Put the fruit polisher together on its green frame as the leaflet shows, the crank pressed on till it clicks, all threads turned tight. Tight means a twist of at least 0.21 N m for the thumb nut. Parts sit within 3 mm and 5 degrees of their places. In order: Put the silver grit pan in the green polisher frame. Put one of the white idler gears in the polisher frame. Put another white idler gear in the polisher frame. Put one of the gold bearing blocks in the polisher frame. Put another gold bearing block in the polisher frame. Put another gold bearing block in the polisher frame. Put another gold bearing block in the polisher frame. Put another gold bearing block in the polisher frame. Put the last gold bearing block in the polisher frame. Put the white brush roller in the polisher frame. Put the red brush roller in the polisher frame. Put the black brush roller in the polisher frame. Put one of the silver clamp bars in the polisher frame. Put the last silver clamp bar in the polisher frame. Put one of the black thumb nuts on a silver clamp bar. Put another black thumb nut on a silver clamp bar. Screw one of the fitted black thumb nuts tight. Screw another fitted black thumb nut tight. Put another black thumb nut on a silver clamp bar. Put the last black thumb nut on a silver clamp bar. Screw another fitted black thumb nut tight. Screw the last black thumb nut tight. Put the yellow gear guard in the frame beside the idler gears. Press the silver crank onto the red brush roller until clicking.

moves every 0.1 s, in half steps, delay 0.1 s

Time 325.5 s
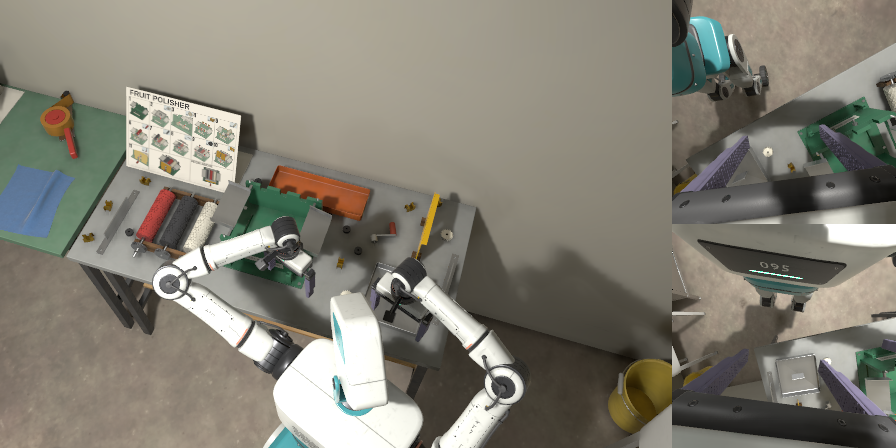C558 R544874402500600500421500562128e594820348 L473896442500600500421500562128e404844417

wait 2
L502502500498496498500
L504502501497492495500
L506504501493488491500
L508506501490482488500e488532510
L512508504486476486500e489542516
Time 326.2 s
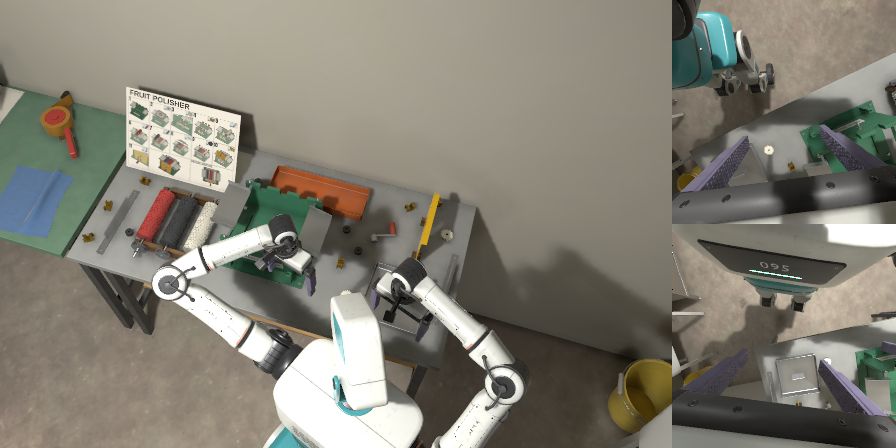C558 R544874402500600500421500562128e594820348 L474897443507600496416508554128e402848418

L517510505485474483500e489546518
L522512502481470483500e491552521
L528512503477468482500e496556526
L536512502471468481500e501560531
L542512501468468483500e508564536
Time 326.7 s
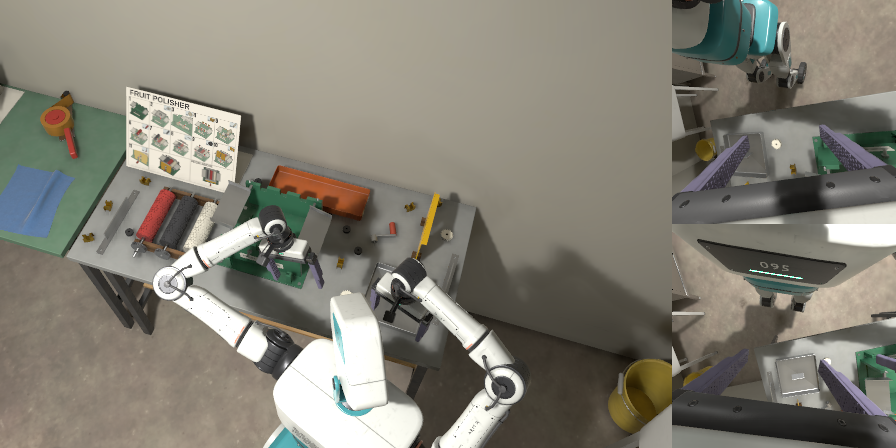C558 R544874402500600500421500562128e594820348 L481900444527594480408532524128e400862424

L549512500466468486500e517566543
L557510497461470490500e528562551
L565508497459474493500
L572506494460478499500e549552559
Re502496500 L579502489459480505500e561544561
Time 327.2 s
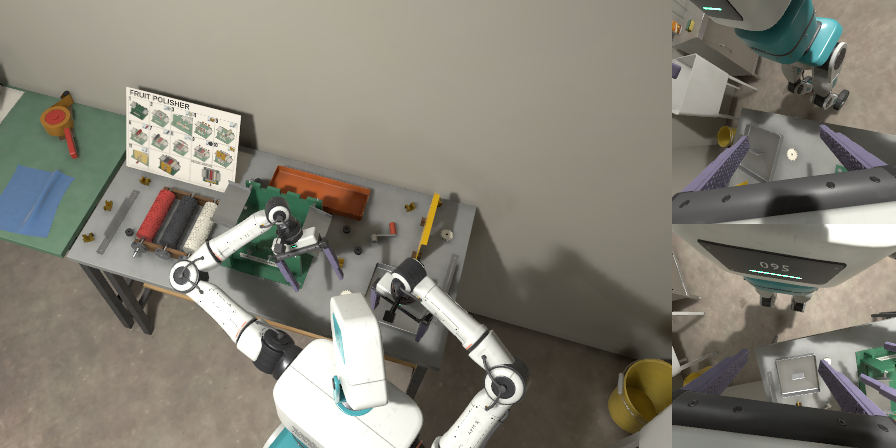C558 R544874402500600500421500562128e594820348 L497902443542580457410540485128e409879438

Re502502500 L584500483462484512500e569528560
L586498480465486517500e577512559
L587498476470488523500e582504554
L583498475477488529500e591486551
L581500475482488534500e590472543
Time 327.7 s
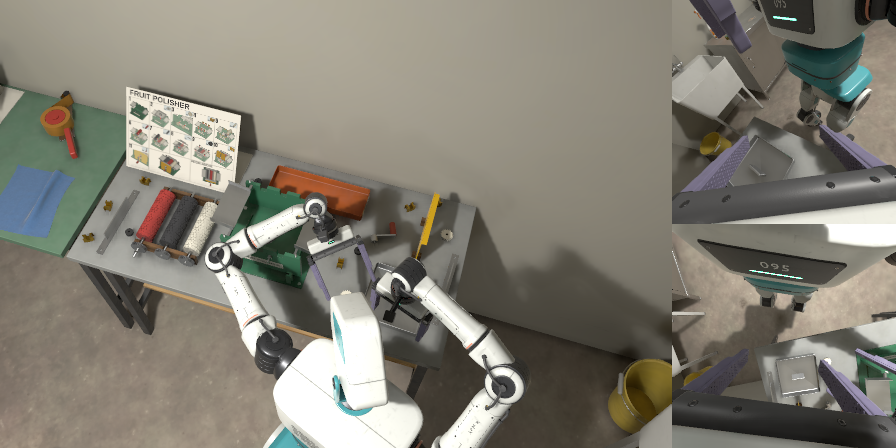C558 R544874402500600500421500562128e594821348 L521902437535571438408514464128e432882454

Re500500500 L579500477490486535500e592458533
L576502482498486534500e591446525
L569504489506484535500e585434514
L563506496513482535500e581424503
L556506505519478534500e572424494
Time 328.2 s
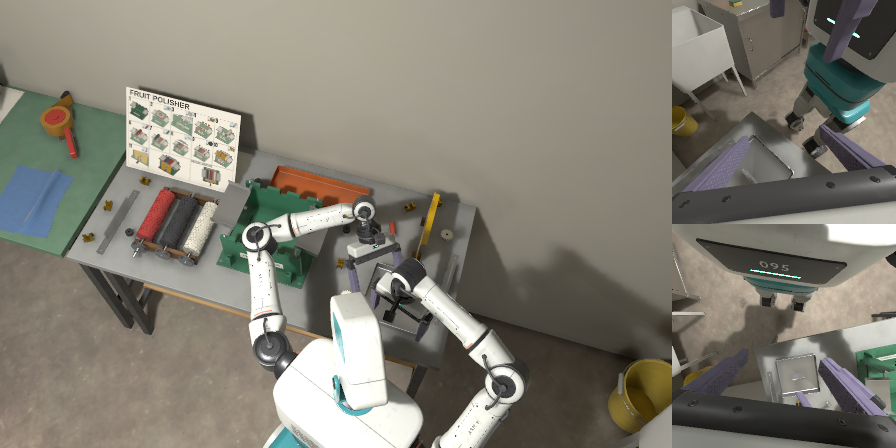C558 R544875402500600500421500562128e594820348 L541903433517579441415482451128e457866460

L548504516523476530500e565420484
L540502525526474527500e559418475
L535498532528472525500e552422468
L528492539531470521500e545424463
L523488542532470517500e537430461
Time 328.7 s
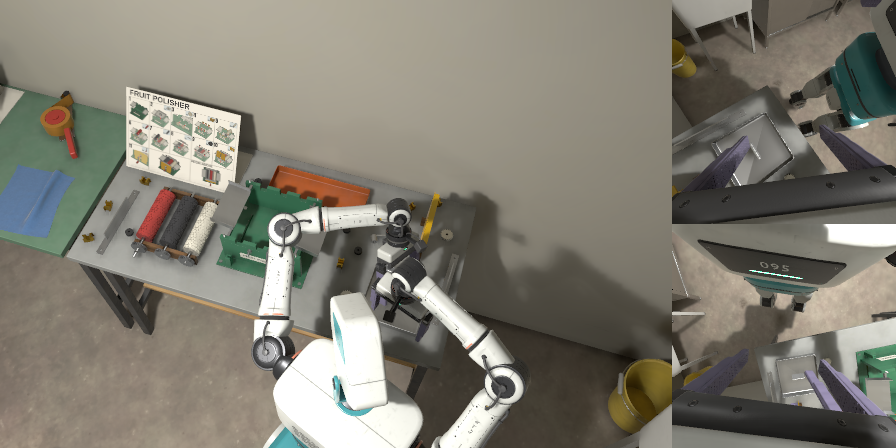C558 R544874402500600500421500562128e594821348 L551903440506594465436477427128e473845453

L517482545530472513500e531438460
L513478545529474511500e527446460
L509476542527478509500e523452461
L506476539523480506500e518460464
L505478533520482503500e513468470
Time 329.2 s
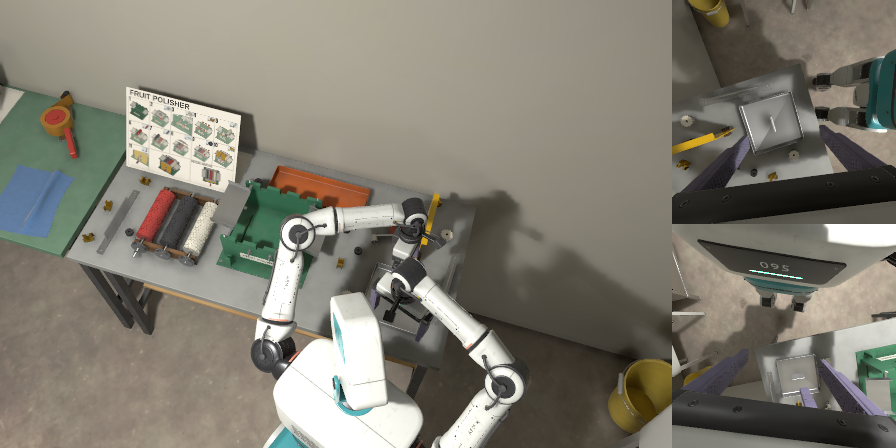C558 R544874402500600500421500562128e594820348 L555898451501599489456491411128e480833445

L502480525516486503500e510476475
L501486518512492502500e507482483
L500492510506496501500
L499498504502498500500
hold
